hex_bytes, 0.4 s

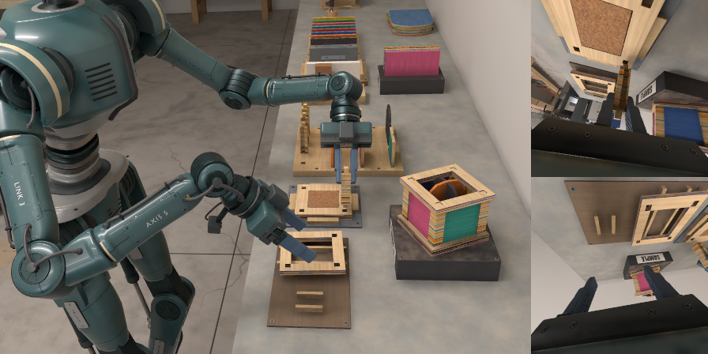R 26 627 838, 68 73 9, -13 0 99, 82. L 133 670 1105, -7 72 -69, 100 1 -8, 19. Base. Camera 758, -3 51 86, 100 6 0

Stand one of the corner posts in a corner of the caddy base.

8008008008008008004137FD7E382F81683483CFFF800800800
